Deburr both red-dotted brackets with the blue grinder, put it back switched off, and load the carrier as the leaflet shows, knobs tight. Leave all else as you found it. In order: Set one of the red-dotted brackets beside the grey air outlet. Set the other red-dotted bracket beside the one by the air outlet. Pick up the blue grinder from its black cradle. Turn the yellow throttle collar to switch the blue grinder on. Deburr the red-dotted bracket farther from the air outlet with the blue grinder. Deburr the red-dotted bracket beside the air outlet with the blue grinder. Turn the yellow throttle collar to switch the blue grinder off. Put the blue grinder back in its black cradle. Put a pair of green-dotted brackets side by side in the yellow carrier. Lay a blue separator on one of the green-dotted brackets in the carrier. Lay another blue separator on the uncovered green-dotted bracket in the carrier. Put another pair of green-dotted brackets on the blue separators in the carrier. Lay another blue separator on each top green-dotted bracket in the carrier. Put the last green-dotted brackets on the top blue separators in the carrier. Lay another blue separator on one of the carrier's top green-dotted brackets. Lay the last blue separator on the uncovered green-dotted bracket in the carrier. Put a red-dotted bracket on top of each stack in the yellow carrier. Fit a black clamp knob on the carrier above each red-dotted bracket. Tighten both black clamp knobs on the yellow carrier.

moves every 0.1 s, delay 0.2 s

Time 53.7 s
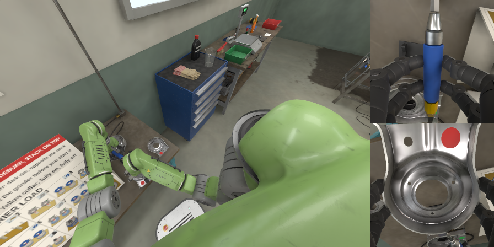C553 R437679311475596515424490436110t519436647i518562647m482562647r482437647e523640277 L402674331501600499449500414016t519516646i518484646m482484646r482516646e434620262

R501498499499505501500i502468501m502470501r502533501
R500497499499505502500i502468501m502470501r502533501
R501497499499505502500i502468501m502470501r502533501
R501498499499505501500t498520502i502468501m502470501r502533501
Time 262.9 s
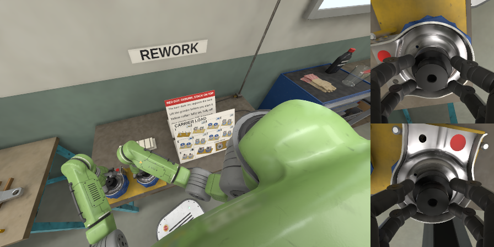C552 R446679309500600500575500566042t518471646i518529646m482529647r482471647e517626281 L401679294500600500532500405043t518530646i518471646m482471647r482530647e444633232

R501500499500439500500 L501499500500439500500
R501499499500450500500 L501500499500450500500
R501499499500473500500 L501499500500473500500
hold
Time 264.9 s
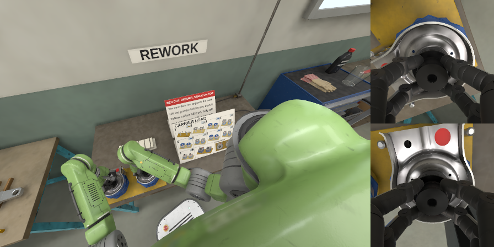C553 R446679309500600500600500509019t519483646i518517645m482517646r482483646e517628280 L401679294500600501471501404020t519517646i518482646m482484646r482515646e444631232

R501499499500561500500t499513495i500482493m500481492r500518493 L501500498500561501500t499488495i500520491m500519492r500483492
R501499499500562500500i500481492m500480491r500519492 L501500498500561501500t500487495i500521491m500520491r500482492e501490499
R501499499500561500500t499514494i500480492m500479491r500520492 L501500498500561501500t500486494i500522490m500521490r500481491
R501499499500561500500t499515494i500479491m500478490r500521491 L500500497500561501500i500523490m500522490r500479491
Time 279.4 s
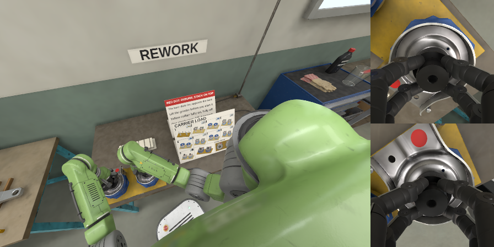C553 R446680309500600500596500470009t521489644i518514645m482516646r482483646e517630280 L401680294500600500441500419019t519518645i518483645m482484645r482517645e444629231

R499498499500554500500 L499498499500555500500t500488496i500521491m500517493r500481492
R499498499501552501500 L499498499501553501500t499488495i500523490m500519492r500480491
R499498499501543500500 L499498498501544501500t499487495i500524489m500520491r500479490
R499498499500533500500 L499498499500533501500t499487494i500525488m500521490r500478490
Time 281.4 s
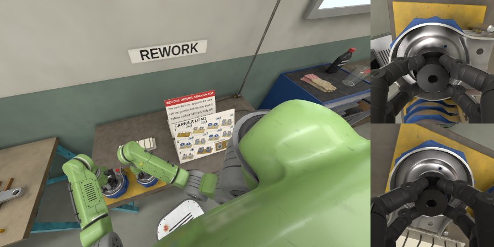C552 R446680309500600499422500437009t521488644i518513645m482516646r482483646e515636281 L401681295501600500471500596016t520515644i518483645m482487644r482515644e444621231

R500499500501512500500 L498498500500510501500
R500500499500499500500 L500500499500498500500
hold
hold
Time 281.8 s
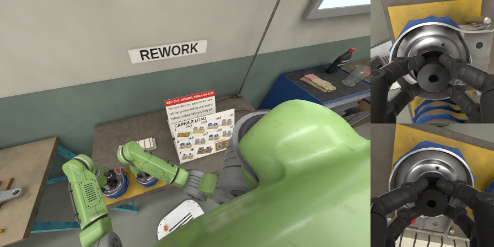C552 R446680309500600500416500446008t520488644i518513645m482517646r482482646e515636281 L401681295501600500482500598016t521515644i518484645m482488644r482515644e444621231

hold
hold
Rt498517491m500467482r500534483 L500497500500510500500
L500497500500521500500
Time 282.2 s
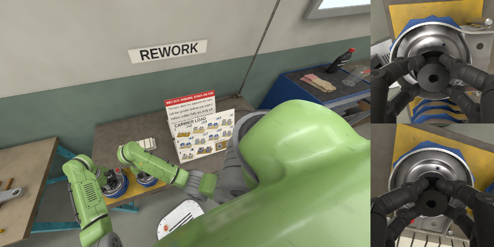C552 R446680309500600500418500443007t520489644i518512645m482517646r482481646e515636281 L401681295501600500478500597016t521515644i518484645m482488644r482514644e444621231

L500497500501526501500
L500497500501527501500
L499497500501527501500
L499497501501527500500
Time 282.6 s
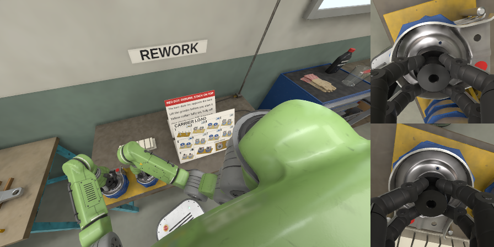C552 R446680309500600500418500443007t520489644i518512645m482517646r482481646e515636281 L401681294501600500505500600016t523515644i518483645m482490644r482514644e445620231

L499497501501522500500
L500497502500515501500
L500497502501512501500
L500497502501512500500
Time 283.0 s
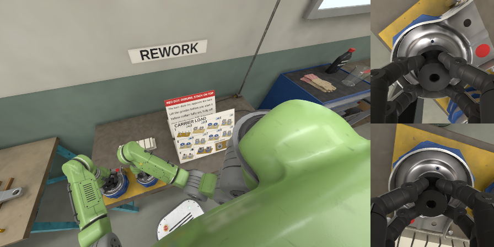C552 R446680309500600500418500443007t520489644i518512645m482517646r482481646e515636281 L401681294502600500535499594015t524514644i518483645m482491643r482514644e444619231

L500497502501511500500
L501500500500497500500
hold
hold
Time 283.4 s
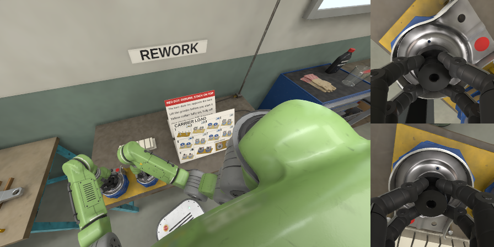C552 R446680309500600500418500443007t520489644i518512645m482517646r482481646e515636282 L401681294502600500544500590014t524513643i518483645m482491643r482514644e444619231

R501500500
hold
L501497500
hold
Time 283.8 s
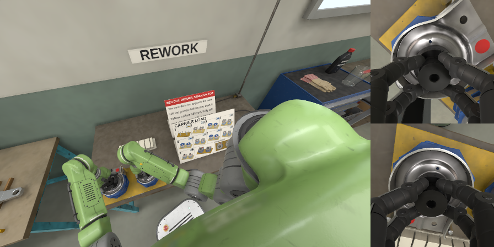C552 R446680309500600500418500443007t520489644i518512645m482517646r482481646e515636282 L401681294502600500539500592014t524514644i518484645m482491643r482514644e444619231

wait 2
R501498500t499511495i500481491m500477490r500524490 Lt495479488i500537478m500528481r500467480
R501496500t500503499i500495498m500494498r500506498 L501496500t495487494i500524489m500515491r500480490
Rt500499500i500501500m500501500r500499500 L501495500t496504500i500501499m500493500r500502499
R501493500t500499500i500501500m500501500r500499500 L501492500t496515503i500487502m500480503r500515502
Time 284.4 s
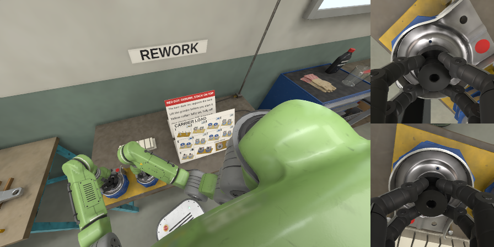C552 R446680309500600500418500443008t521488644i518513645m482517646r482481646e516636281 L402681294502600500539500592015t524514644i518484645m482491644r482514644e445619231

R504481500t499498500i500501500m500501500r500499500 L502479500t496516503i500486502m500478503r500517503
R508470501t499498499i500501499m500501499r500499499 L502465499t496513502i500486501m500482502r500516502
R517467503t499492500i500508499m500505499r500494499e508483499 L502454499t498504500i500495500m500494500r500506500
R524470504t499487501i500513500m500510500r500490500e515478497 L502449498t500499500r500500499
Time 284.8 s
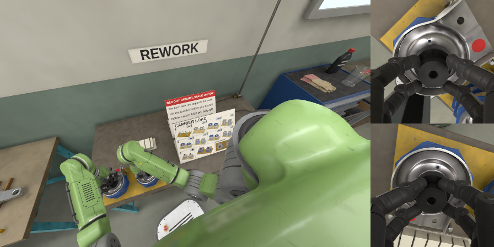C552 R447677309500600500418500443014t521486645i518516646m482521647r482478647e516635281 L402677294501600500539499592037t520527646i518474646m482475646r482526646e445618231

R528474504t499488502i500512502r500493501e519477495 L502459499i500502500m500502500r500498500e497486505
R529477504i500508501e520477494 L502475499e496495505
R529478505t499496501e521476493 L501489499i500501500
R529478505e521475492 L500496499
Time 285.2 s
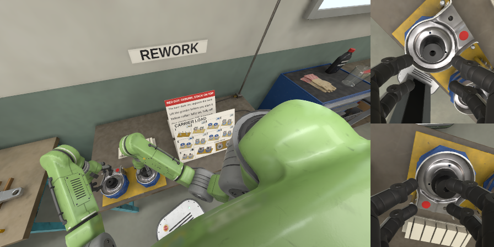C552 R456663311499600500418499443038t519473646i518527646m482529646r482470646e523625279 L402657294501600501540499592045t519530647i518469646m482469646r482531646e444611232

R528480504e520475491
R525482503e516478492
R516488502
hold
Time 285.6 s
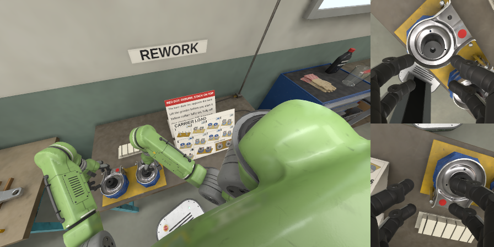C552 R466655313499600500418499443043t518470647i518530646m482530646r482470647e530618276 L401655294502600500540499592044t519530647i518470646m482470646r482530647e444610232

hold
hold
hold
hold
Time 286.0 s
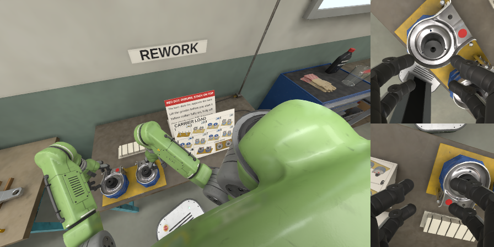C552 R470652314500600500418500443043t518470647i518530646m482530646r482470647e532615275 L401655294502600500540500592044t519530647i518470646m482470646r482530647e443610233

R502501498
L501500499
R501501499
hold
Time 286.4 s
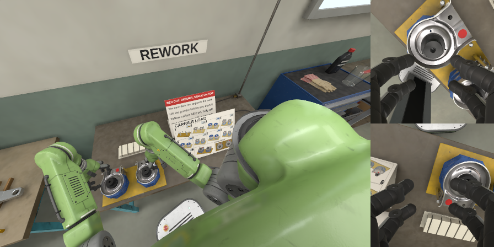C552 R470652313500600500418500443043t518470647i518530646m482530646r482470647e532615275 L402655294502600500540500592044t519530647i518470646m482470646r482530647e444610232

hold
hold
hold
hold
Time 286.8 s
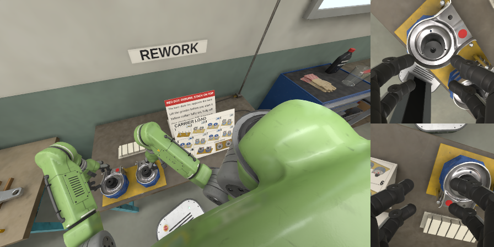C552 R470653313500600500418500443043t518470647i518530646m482530646r482470647e532615275 L401655294502600500540500592044t519530647i518470646m482470646r482530647e444610232

hold
hold
hold
hold
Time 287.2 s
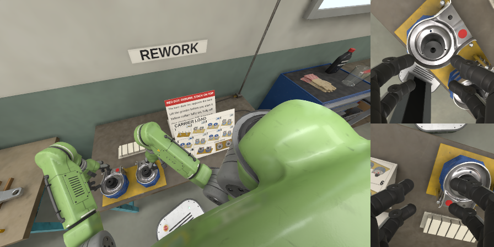C552 R470653313500600500418500443043t518470647i518530646m482530646r482470647e532615275 L401655294502600500540500592044t519530647i518470646m482470646r482530647e443610232

done
